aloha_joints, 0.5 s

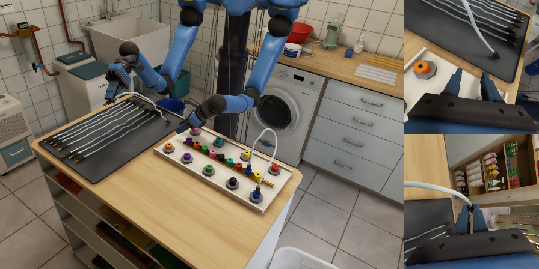R joints 21 34 110 18 -85 89, 695 -378 275, 88 -1 -47, 46 -18 87, 12. L joints -26 27 88 42 -95 122, 512 -162 57, -8 -70 -71, -99 11 0, 44. Torso joints 626. Base. Camera 1554 90 820, -79 -12 -60, -18 98 5
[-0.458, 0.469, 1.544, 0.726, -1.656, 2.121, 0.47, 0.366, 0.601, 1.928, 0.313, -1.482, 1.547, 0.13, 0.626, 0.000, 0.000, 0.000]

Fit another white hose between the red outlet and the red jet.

[-0.458, 0.468, 1.533, 0.725, -1.646, 2.113, 0.47, 0.419, 0.566, 2.144, 0.522, -1.545, 2.112, 0.00, 0.626, 0.000, 0.000, 0.000]
